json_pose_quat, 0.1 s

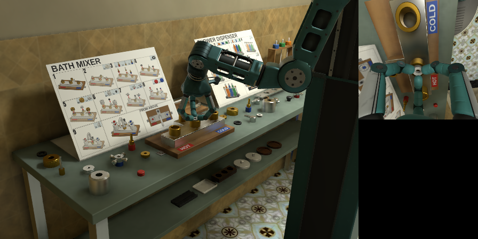R 203 -359 70, 0 -1 -100, 62 78 0, 17, tips 0 -17 136, 14 8 136, -14 8 136. Base. Camera 1042 366 526, -67 -64 -38, -69 72 1
{"arm": {"position": [0.203, -0.359, 0.070], "rotation": [0.001, 0.330, 0.944, -0.003], "gripper": 0.017, "thumb": [0.000, -0.017, 0.136], "index": [0.014, 0.008, 0.136], "middle": [-0.014, 0.008, 0.136]}, "base": [0.000, 0.000, 0.000]}

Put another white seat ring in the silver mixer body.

{"arm": {"position": [0.202, -0.358, 0.069], "gripper": 0.013, "thumb": [0.000, -0.016, 0.135], "index": [0.013, 0.007, 0.135], "middle": [-0.013, 0.007, 0.135]}}
